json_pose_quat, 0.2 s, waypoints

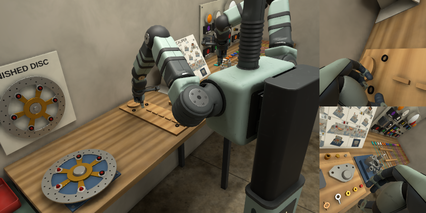R 454 -299 1071, 0 0 -100, 62 -79 0, 23, tips 13 21 104, 20 58 105, 5 57 105, -9 34 55. L 597 117 901, -2 0 -100, -96 29 2, 18, tips 13 -18 90, 14 -61 91, 6 -36 62, -8 -34 55. Base. Camera -409 618 1511, 75 -45 -49, -55 -83 -8
{"right": {"position": [0.454, -0.299, 1.071], "rotation": [0.001, -0.945, -0.327, -0.001], "gripper": 0.023, "thumb": [0.013, 0.021, 0.104], "index": [0.020, 0.058, 0.105], "middle": [0.005, 0.057, 0.105], "ring": [-0.009, 0.034, 0.055]}, "left": {"position": [0.597, 0.117, 0.901], "rotation": [0.005, 0.597, -0.802, -0.006], "gripper": 0.018, "thumb": [0.013, -0.018, 0.090], "index": [0.014, -0.061, 0.091], "middle": [0.006, -0.036, 0.062], "ring": [-0.008, -0.034, 0.055]}, "base": [0.000, 0.000, 0.000]}

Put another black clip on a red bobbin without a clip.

{"right": {"thumb": [0.012, 0.021, 0.105], "middle": [0.005, 0.058, 0.105]}, "left": {"position": [0.631, 0.082, 0.899], "rotation": [0.005, 0.576, -0.818, -0.007], "index": [0.015, -0.061, 0.091]}}
